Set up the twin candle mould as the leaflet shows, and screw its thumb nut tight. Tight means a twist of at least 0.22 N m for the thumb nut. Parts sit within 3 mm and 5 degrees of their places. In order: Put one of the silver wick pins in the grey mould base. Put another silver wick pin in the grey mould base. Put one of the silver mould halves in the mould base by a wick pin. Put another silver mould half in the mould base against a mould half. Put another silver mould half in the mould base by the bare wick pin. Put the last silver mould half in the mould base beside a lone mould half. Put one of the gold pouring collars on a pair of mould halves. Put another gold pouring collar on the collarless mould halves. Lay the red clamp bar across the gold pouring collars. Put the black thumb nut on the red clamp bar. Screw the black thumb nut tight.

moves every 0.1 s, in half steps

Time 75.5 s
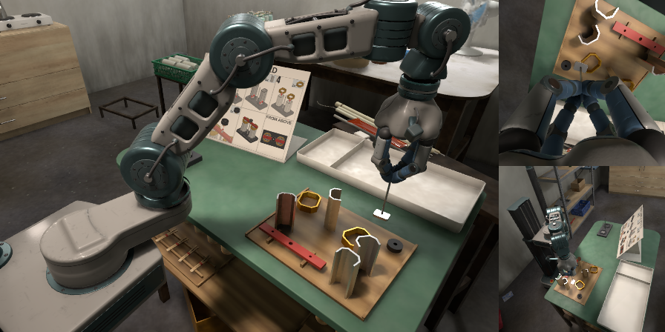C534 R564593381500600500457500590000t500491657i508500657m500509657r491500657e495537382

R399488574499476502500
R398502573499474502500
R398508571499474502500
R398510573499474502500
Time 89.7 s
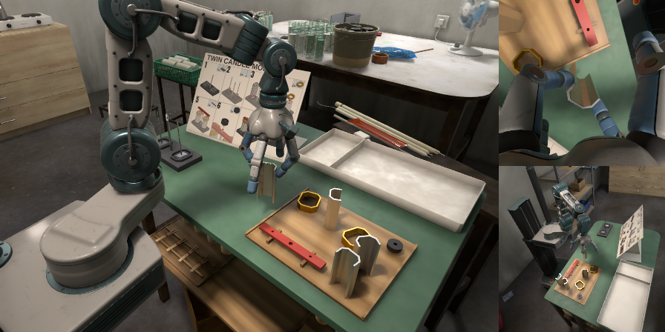C534 R507615417496600491409500541040t500471657i597500655m500531657r402500655e448523401

R425498597502516501500
R424498599500518500500
R426498600502518501500
R427500598502518501500
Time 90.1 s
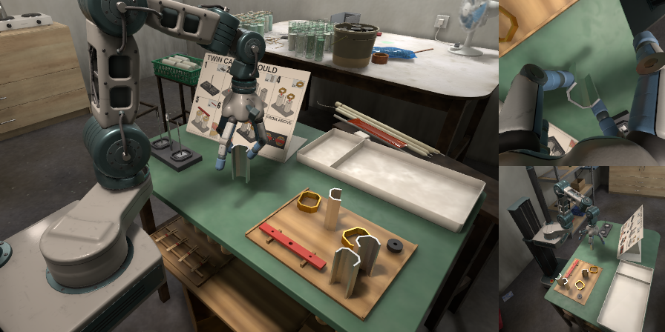C534 R491615438495600492415500553040t500471657i597500655m500531657r402500655e439523406

R427500598502518501500
R425498597502518501500e473508535
R424498599502518501500e474510537
R427500598502520501500e480510539
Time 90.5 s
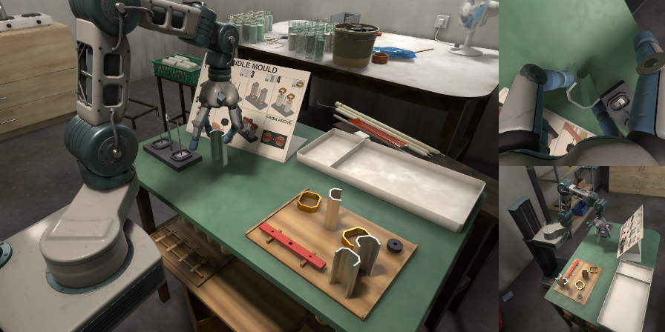C534 R475615459495600493423501564040t500471657i597500655m500531657r402500655e434525413

R427500598502518501500
R425500597502516501500
R422502594502514501500
R424506584504514501500
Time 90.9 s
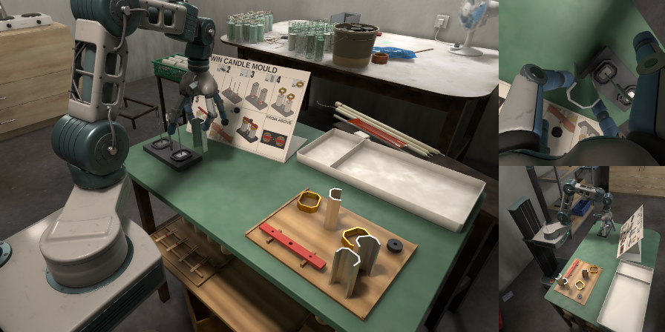C534 R458615479494600493431500572040t500471657i597500655m500531657r402500655e430528422

R431512559504510501500
R441518530502508501500
R457520504
R473516491
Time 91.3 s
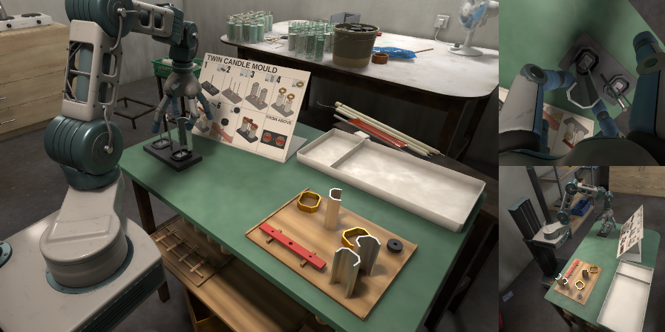C534 R447619485493600494435500576040t500471657i597500655m500531657r402500655e426529426

R489508489
hold
hold
hold
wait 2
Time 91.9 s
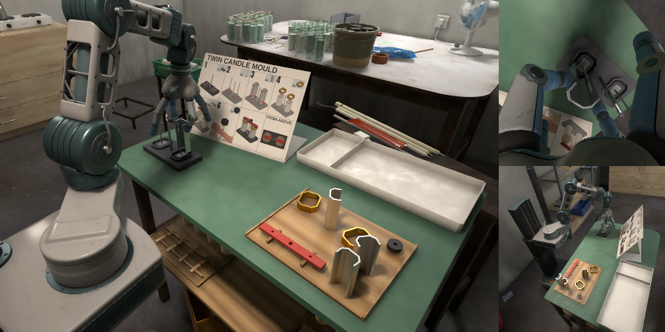C534 R446620484493600495435499576040t500471657i597500655m500531657r402500655e425529425

R499504497
R497508497502500501500
R498510495
R499510497
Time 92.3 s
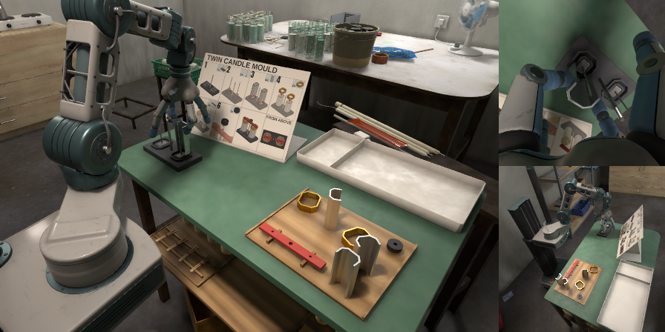C534 R446621483493600496435499576040t500471657i597500655m500531657r402500655e425529425

R499510497
R498510499
R500510500
R500512500
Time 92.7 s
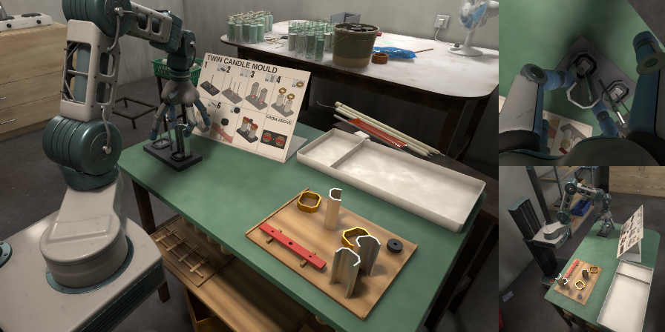C534 R446624483493600496435498576040t500471657i597500655m500531657r402500655e425529425

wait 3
R500502500t500509497m500484493r501500500
Rt500502500m500496499r501500500
Rt500498500m500502500r499500500
Rt500497500m500504500r499500500
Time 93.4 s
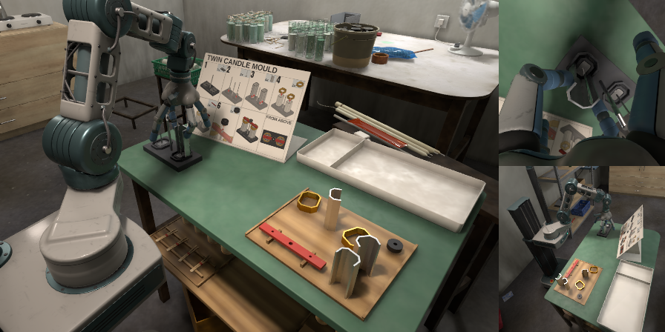C534 R446624483493600496435499576044t500469657i597500655m500532657r402500655e425529426

Rt500494500i503500498m500505500r496500498
Rt500493500i515500492m500505500r486500492
Rt500495500i518500489m500503500r481500488
Rt500498500i515500490r484500489
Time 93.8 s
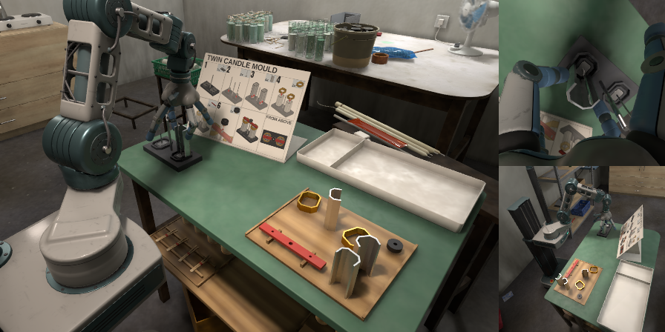C534 R446625483493600495435499576056t500463657i611500648m500537657r387500647e425529426

Ri512500492r487500490
Rr492500493
Ri506500496r494500495
Ri504500496
